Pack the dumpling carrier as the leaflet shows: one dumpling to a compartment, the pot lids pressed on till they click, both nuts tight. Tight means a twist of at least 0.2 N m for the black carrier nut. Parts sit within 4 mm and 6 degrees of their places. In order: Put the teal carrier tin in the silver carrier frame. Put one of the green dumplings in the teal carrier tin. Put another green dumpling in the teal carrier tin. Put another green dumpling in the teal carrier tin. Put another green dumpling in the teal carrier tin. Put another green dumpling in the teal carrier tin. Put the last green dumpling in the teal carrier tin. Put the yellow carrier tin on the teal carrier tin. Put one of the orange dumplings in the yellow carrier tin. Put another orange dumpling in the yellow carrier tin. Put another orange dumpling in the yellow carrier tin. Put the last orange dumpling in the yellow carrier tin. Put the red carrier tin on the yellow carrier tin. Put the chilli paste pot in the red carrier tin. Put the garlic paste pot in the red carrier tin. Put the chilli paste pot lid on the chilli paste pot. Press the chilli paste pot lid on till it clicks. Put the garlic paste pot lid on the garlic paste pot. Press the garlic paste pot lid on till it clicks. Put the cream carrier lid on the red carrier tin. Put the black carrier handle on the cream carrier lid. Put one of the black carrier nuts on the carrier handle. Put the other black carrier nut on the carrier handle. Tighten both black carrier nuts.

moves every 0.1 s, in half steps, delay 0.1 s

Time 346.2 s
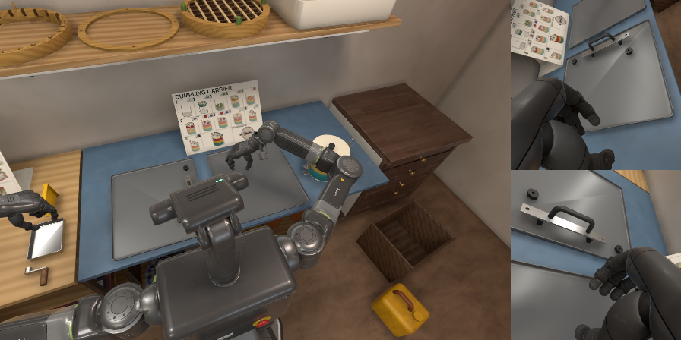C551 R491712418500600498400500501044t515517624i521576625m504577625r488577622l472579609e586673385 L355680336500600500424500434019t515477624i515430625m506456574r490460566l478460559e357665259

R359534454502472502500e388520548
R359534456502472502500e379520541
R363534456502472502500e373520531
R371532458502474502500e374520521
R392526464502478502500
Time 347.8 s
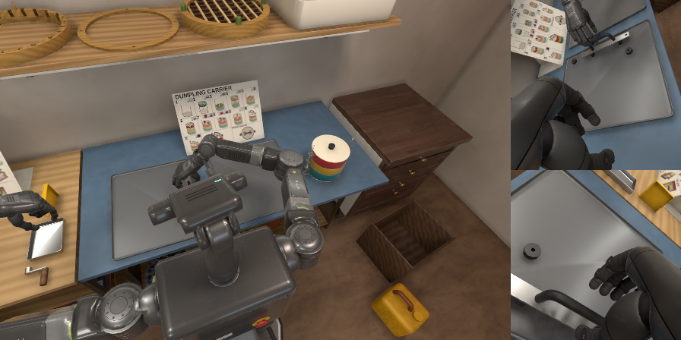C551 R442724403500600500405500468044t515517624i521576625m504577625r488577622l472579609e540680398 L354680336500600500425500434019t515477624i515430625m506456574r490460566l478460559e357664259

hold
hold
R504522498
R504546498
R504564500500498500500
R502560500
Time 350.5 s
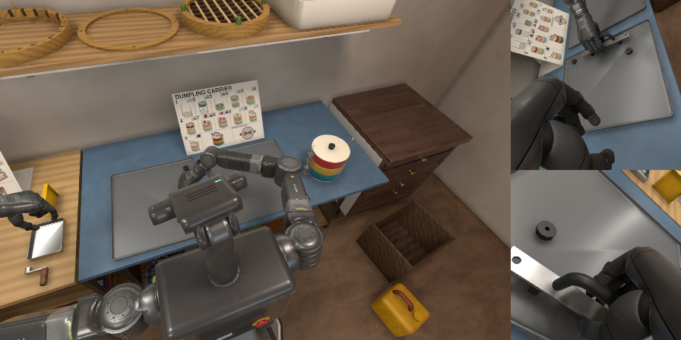C551 R443739402500600500406500467023t515525625i521564626m504562626r488564621l473557610e540688396 L354680336500600500424500434019t515477624i515430625m506456574r490460566l478460559e357665259

Rt502523493i500489496m500495497
Rt501520494m500494497
Rm501493497r500498500
Rl500499500
hold
hold
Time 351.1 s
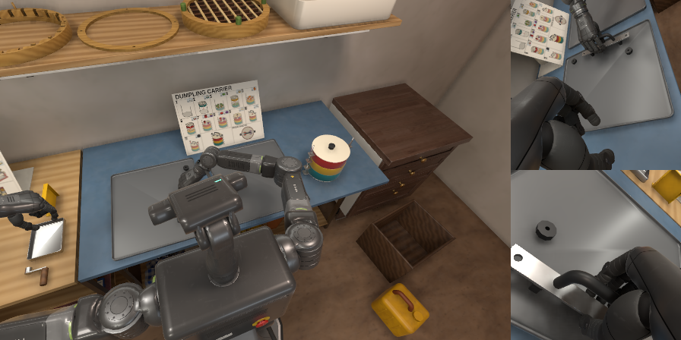C551 R443740403500600500406500467019t515529624i522562625m504562625r487562621l472559610e540688396 L354680336500600500424500434019t515477624i515430625m506456574r490460566l478460559e357665259

R502474500
R504446500
R508412503502502502500i499490497r500497499
R520394503500506500500
R543390511500512500500e542442507
R569402519500518500500e566446503
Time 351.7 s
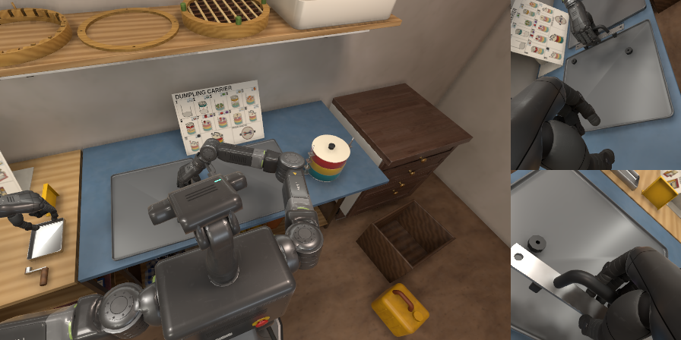C551 R444726403500600500405500469019t515529624i521563625m504562625r487562621l472559610e542681398 L354680336500600500424500434019t515477624i515430625m506456574r490460566l478460559e357665259

R592430527500526500500e591460495
R608450532500530500500e601476485
R616462535500534500500e608480476
R616468535500534500500e607484468
R616472535500534500500e603484461
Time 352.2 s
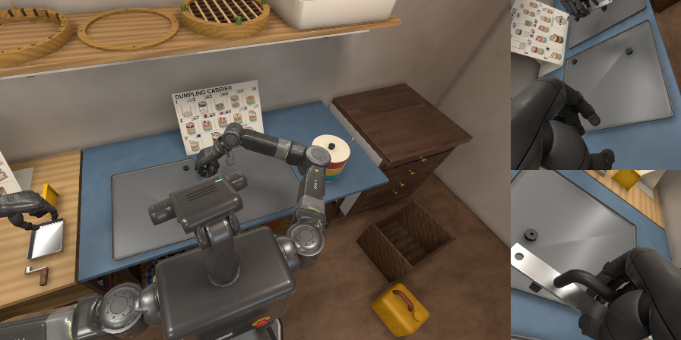C551 R466709410499600501401499490019t516529624i521563625m504562625r487562621l472559610e564672396 L355680336500600500424500434019t515477624i515430625m506456574r490460566l478460559e357665259

R614472534500532500500e595486457
R616472535500532500500e592486451
R618472535500534500500e586486446
R616472533500534500500
R616472535500532500500
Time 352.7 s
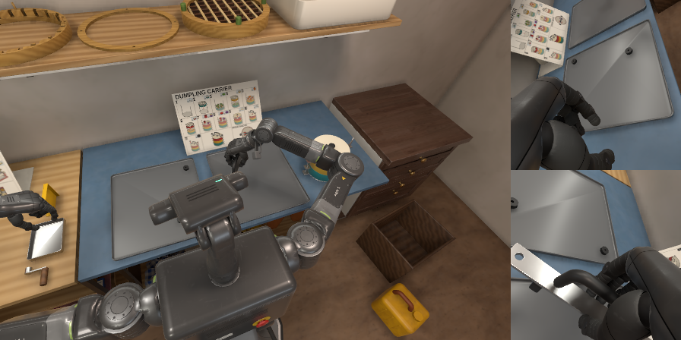C551 R494703419499600501402499519019t516529624i521563625m504562625r487562621l472559610e588669384 L354680336500600500425500434019t515477624i515430625m506456574r490460566l478460559e357664259

R618472535500532500500
R618472535502534500500
R614472534502534500500
R614472534500534498500
R614472534500532498500
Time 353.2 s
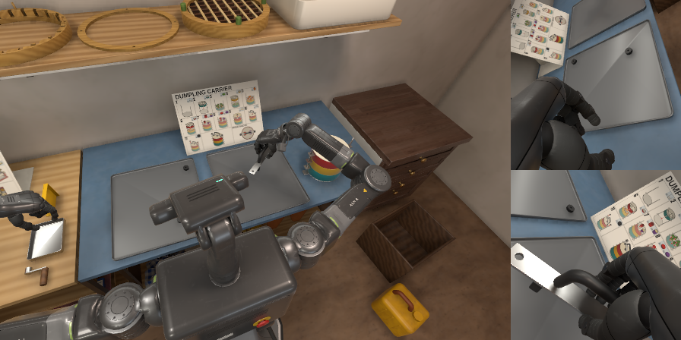C551 R522697427499600503411498546019t516529624i521563625m504562625r487562621l472559610e604667370 L355680336500600500424500434019t515477624i515430625m506456574r490460566l478460559e357664259

R614472534500532500500
R616472537500534500500
R616472537500534500500
R616472535500534498500
R616472535500534498500
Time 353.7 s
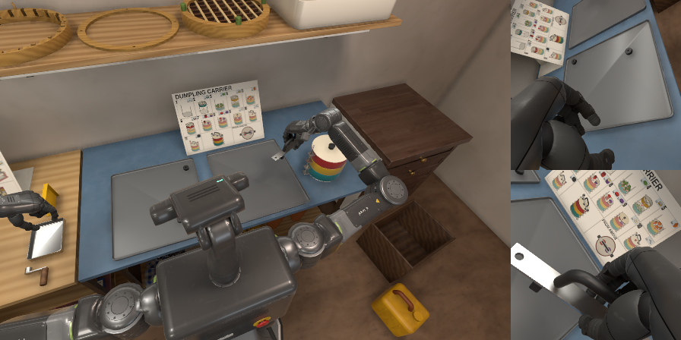C551 R550690436499600502427498569019t516529624i521563625m504562625r487562621l472559610e611666360 L355680336500600500425500434019t515477624i515430625m506456574r490460566l478460559e357664259

R614472534500534498500
R614472536500534498500
R614472536500532496500
R612476536500532498500
R604498534498532498500
